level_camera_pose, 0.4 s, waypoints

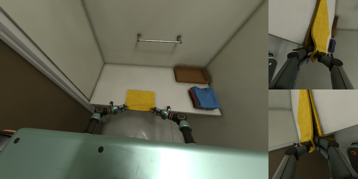R 164 767 283, -75 44 49, 37 90 -24, 0, tips 0 -6 145, 12 3 147, -12 5 146. L -73 766 305, 83 44 35, 41 -90 17, 0, tips 0 9 146, 12 -4 147, -12 -2 145. Base. Head 5 57. Camera 790, 0 84 54, 100 0 0
R541692321425544549537590476000t500500500i500500500m500500500 L482692326583544535541410517000t500500500i500500500m500500500 B500500500 E500500

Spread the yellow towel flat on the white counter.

R541691321t500501496i500502497m500502497 L482691326t500496496i500499496m500496499
